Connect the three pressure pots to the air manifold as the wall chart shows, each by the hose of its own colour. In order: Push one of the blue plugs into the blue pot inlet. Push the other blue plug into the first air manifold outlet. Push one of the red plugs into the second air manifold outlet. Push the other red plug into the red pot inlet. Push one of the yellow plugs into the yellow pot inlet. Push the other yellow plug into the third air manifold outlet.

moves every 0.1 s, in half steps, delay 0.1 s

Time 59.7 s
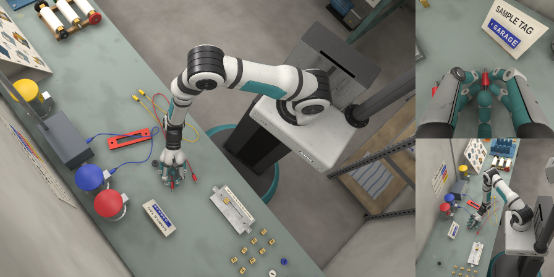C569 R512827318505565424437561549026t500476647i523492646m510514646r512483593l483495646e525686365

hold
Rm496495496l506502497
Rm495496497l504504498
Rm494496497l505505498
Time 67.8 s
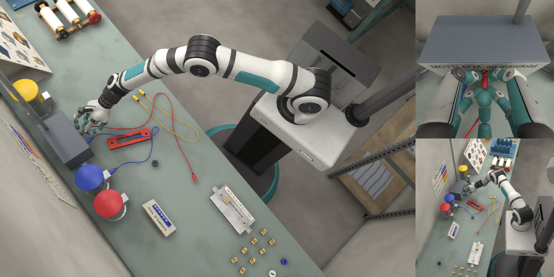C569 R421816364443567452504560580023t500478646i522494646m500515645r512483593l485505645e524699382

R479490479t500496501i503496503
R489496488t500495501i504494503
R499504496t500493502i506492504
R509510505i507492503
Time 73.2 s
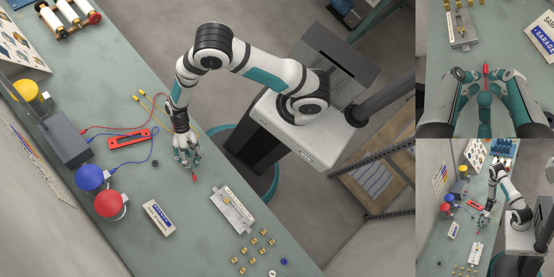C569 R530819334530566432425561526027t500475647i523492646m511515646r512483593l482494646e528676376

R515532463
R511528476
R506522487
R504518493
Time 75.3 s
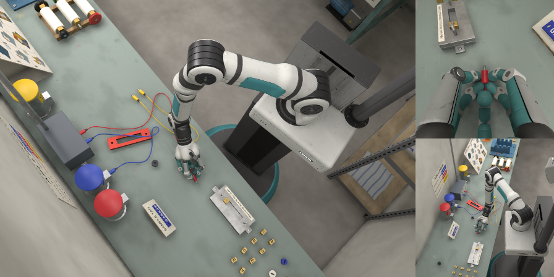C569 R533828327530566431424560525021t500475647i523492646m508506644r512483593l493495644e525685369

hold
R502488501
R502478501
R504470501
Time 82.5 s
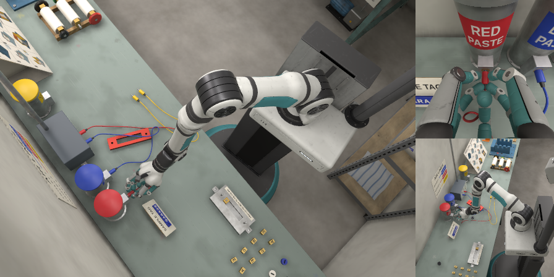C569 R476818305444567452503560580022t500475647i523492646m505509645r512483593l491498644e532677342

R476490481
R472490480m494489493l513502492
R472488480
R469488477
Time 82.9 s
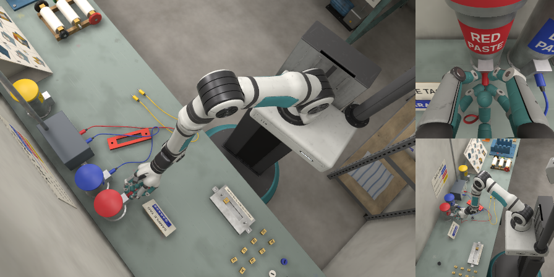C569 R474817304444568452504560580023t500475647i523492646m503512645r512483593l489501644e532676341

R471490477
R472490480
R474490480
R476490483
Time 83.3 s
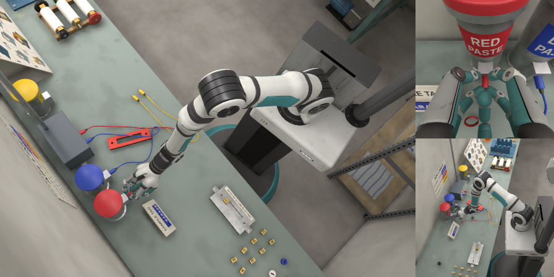C569 R473816303445568452504559580025t500475647i523492646m501516645r512483593l487504644e533675341

R486498490
R498506499
R509510507
R513512512
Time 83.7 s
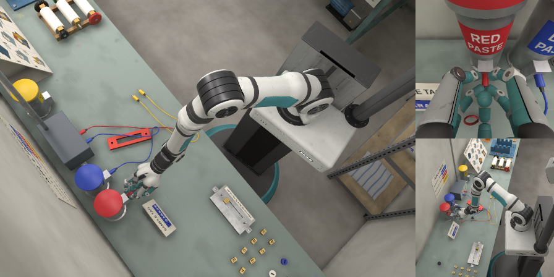C569 R474818304444567452503560580023t500475647i523492646m504511645r512483593l490500644e532676341

R512508510
Rl511506493
Rm490493493l510507492
Rm490492493l511508492
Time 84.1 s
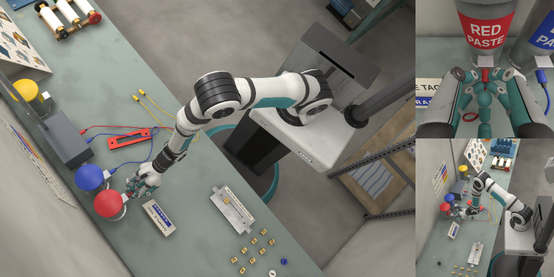C569 R475819305443566451502561580021t500475647i523492646m508506644r512483593l494494644e531678342

Rm490491492l512507491
hold
Rm501502499l497499499
Rm505508501l491498501
hold
Rm504508500l491499500
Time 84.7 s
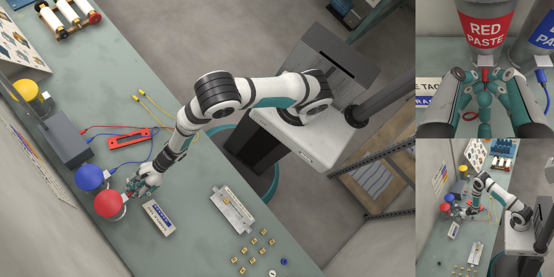C569 R476819305443566451503561580022t500475647i523492646m509507644r512483593l493493643e531678342

Rm502506501l492499502
Rm500503501l495501502
Rm498501502l498501503
Rl500502502
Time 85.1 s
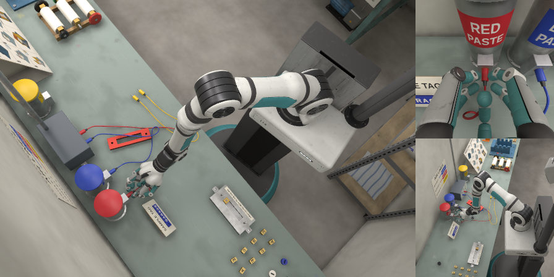C569 R476819305443566451503561580028t500475647i523492646m513515645r512483593l482492645e531678342

hold
hold
R509486507
R517470513
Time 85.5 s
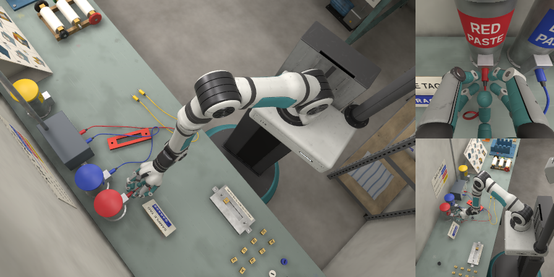C569 R476819305443566451503561580027t500475647i523492646m511515646r512483593l482494647e531678342

R528452525
R538438534
R547432540
R549434541
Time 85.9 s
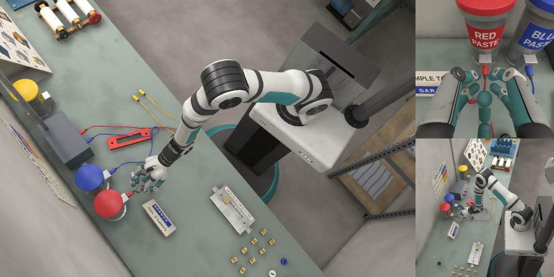C569 R481809310443566451502561580027t500475647i523492646m511515646r512483593l482494647e535667346

R539450530
R524470519
R510486509
R503494503
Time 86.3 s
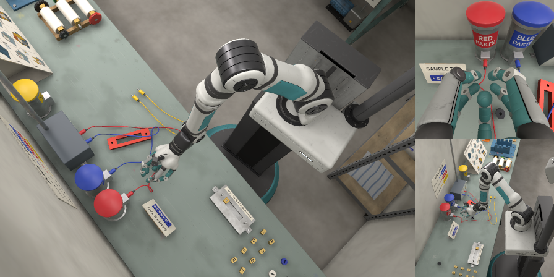C569 R490799317443566451502561580027t500475647i523492646m511515646r512483593l482494647e541656351

hold
hold
B500498500
B498494500
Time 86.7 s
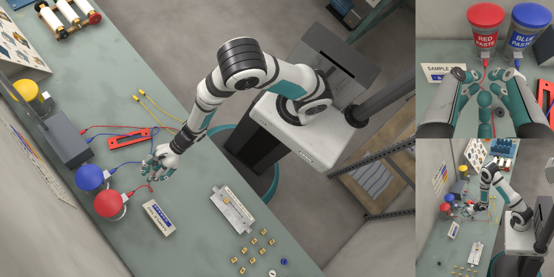C569 R490798317443566451502561580027t500475647i523492646m511515646r512483593l482494647e541656351

B496489500
B495482500
B493476500
B491470500
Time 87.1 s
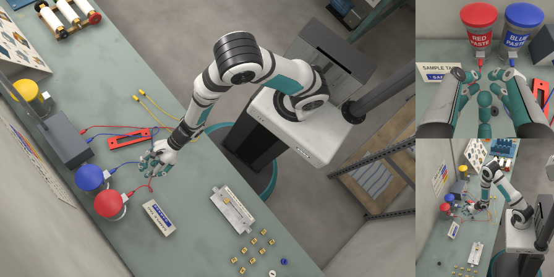C569 R487798322443566451502560580027t500475647i523492646m511515646r512483593l482494647e538656355

B490465500
B488461500
B487457500
B486453500
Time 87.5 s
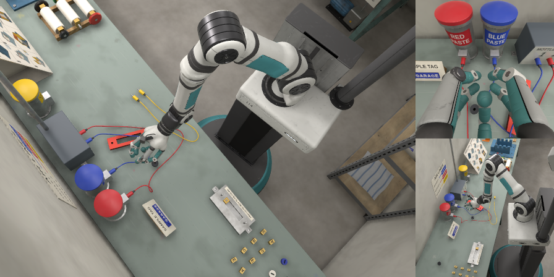C569 R477798336443566451503560580027t500475647i523492646m511515646r512483593l482494647e529656368

B485450499
B484447499
B484445500
B483444500
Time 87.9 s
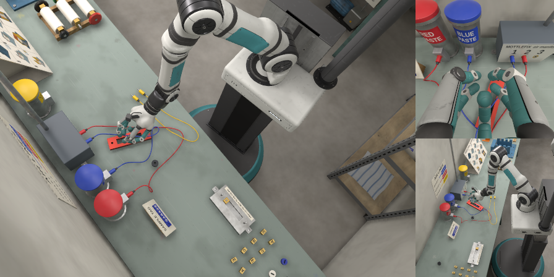C569 R463798356443566451503561580027t500475647i523492646m511515646r512483593l482494647e516656387

B483443500
B483443500
B483444500
B484445499
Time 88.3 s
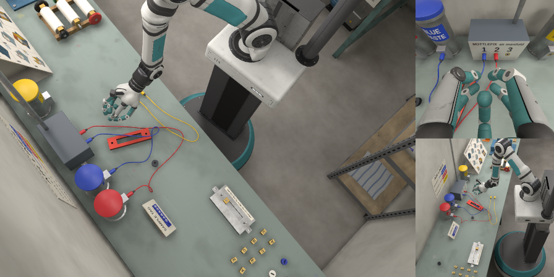C569 R448798377443566451503561580027t500475647i523492646m511515646r512483593l482494647e501656409

B484447500
B485449500
B486453500
B487457500
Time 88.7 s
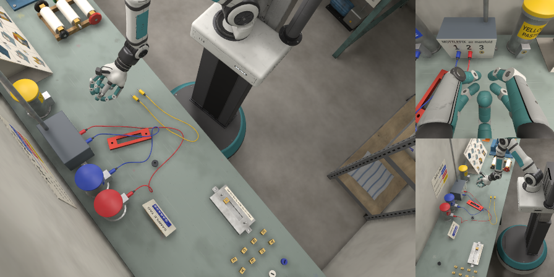C569 R434798398443566451503561579027t500475647i523492646m511515646r512483593l482494647e487656429

B488461500
B490465500
B492470500
B493476499
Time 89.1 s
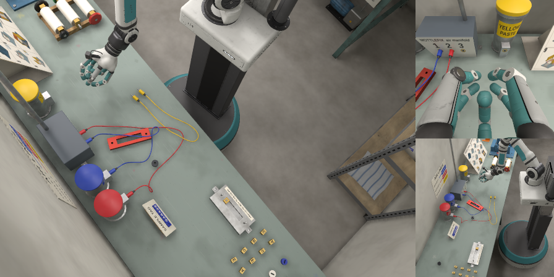C569 R424798412443566451503561579027t500475647i523492646m511515646r512483593l482494647e477656444

B494482499
B496488500
B498494501
hold
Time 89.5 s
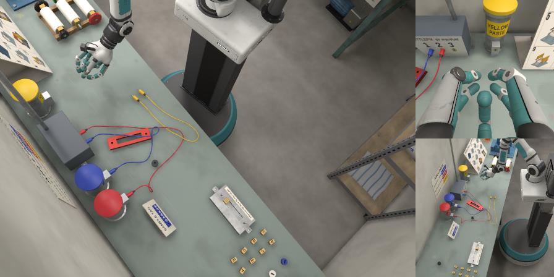C569 R420798418443566451503561579027t500475647i523492646m511515646r512483593l482494647e471656452

hold
hold
hold
hold
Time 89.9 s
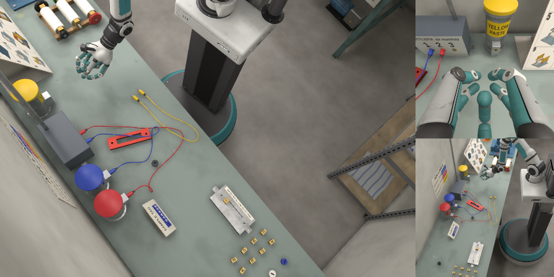C569 R420798418443566451503561580027t500475647i523492646m511515646r512483593l482494647e471656452

R508498500498502493500
R516500496496506484500
R525502493496512472500
R537504488496518462500
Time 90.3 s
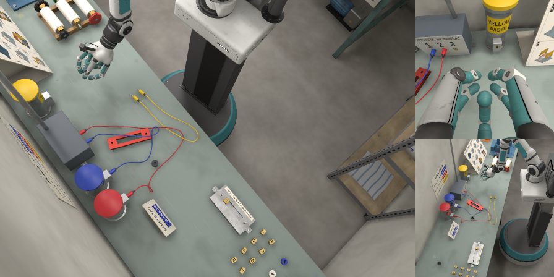C569 R422799417448570452511562578027t500475647i523492646m511515646r512483593l482494647e472655452

R546506486500524454500
R550506485503528451500
R549506483508534457500
R547506482513538462500
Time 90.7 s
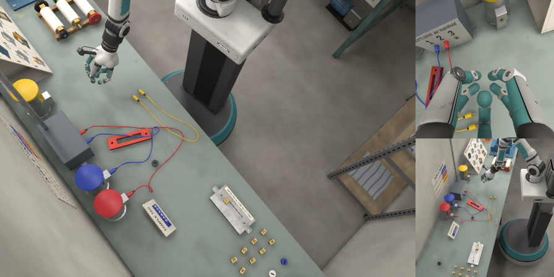C569 R432801414466586461545551573027t500475647i523492646m511515646r512483593l482494647e478649448

R547506482516544467500
R542506485516546473500
R532504488513536483500
R523502494511526491500
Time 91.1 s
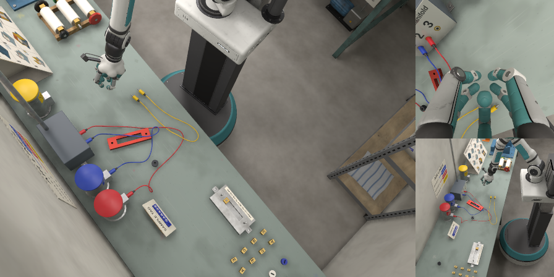C569 R442803411477595481576530558027t500475647i523492646m511515646r512483593l482494647e485646439

R518502497506518493500
R513502499503510497500
hold
hold
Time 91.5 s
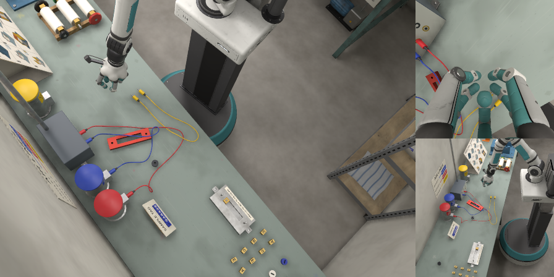C569 R445803410479597487583524550027t500475647i523492646m511515646r512483593l482494647e487646436

R502500501500502500500
R506500500502506499500
R511502497504512495500
R519502493508524494500
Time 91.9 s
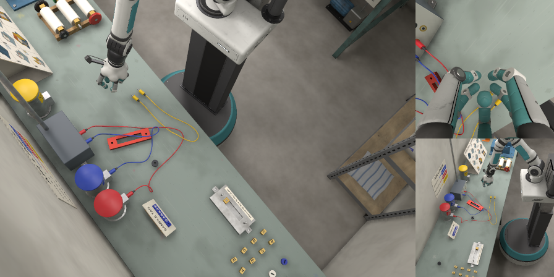C569 R446803410480597489585522547027t500475647i523492646m511515646r512483593l482494647e487646435

R523504492510532493500
R530504490514540494500
R537506488520546495500
R542508483524542503500
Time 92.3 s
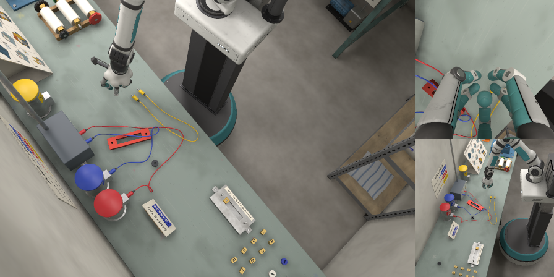C569 R451805408484599503596514524027t500475647i523492646m511515646r512483593l482494647e490647430

R547510482530534511500
R549510483534526518500
R551510483534516528500
R551512483533506538500
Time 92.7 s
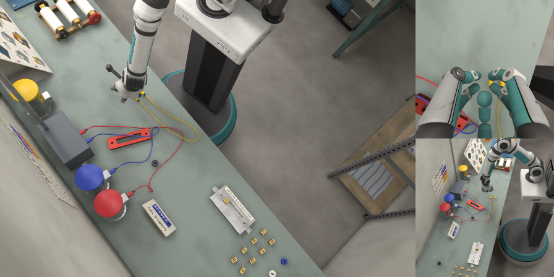C569 R461807405478593530598522505027t500475647i523492646m511515646r512483593l482494647e496652416

R554516484527500545500
R559524483520496547500
R564536481511496543500
R559540483505498533500
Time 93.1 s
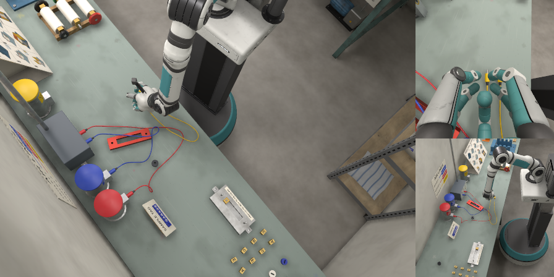C569 R473811401449573546585551513027t500475647i523492646m511515646r512483593l482494647e511664397

R542532491501500517500
R522520496498502506500
R508510500
R501502502
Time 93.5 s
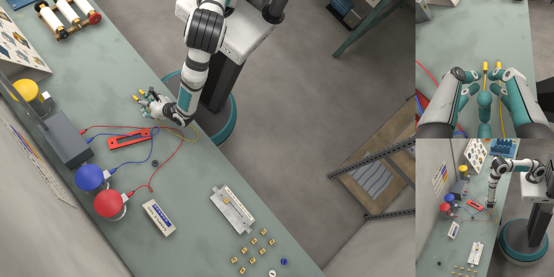C569 R481817398441566547578561513027t500475647i523492646m511515646r512483593l482494647e522675387

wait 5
R499498504
hold
hold
R491504508
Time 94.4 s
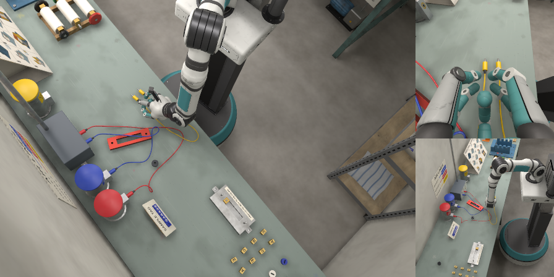C569 R481817398441566547578561513027t500475647i523492646m511515646r512483593l482494647e522675387

R483512516
R471522527
R464530533
R469532529
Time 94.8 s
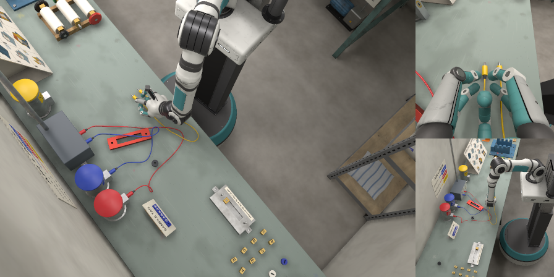C569 R476821402441566547578561513027t500475647i523492646m511515646r512483593l482494647e518678387

R480528519
R488522511
R493518509
R498510506
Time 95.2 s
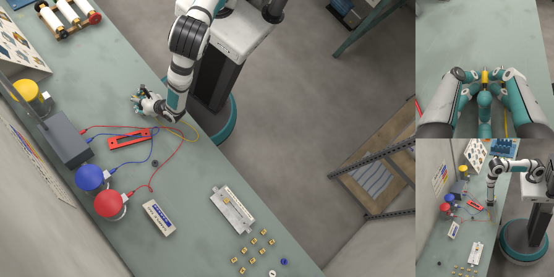C569 R472827406441566547578561513027t500475647i523492646m511514646r512483593l483494647e513684387

Rm499502501l499502501
Rm498505502l497505501
R499502504501502498500m497507503l495507501
Rm497510504l493509502
